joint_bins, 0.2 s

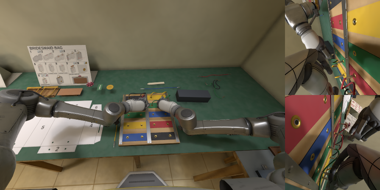R joints 37 59 -83 120 -34 -49 29, 573 -167 58, 84 -24 -48, 28 96 0, 0, tips 18 44 122, 20 59 124, 7 49 67, -11 47 60. L joints 59 46 -99 115 -33 -36 33, 561 -11 83, 86 -16 -48, 18 98 0, 20, tips 15 -25 123, 17 -76 124, 6 -47 79, -11 -44 71. Torso joints 732. Base. Head -2 49. Camera 133 -4 628, 66 -3 -75, -4 -100 0

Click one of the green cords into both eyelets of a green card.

127 128 128 128 127 128 128 0 128 128 128 128 128 128 128 128 128 128 128 128 128 128 128 128 128 128 128 50 128 128 128 128 128 128 128 128 128 128 128 128 128 128 128 128 128 128
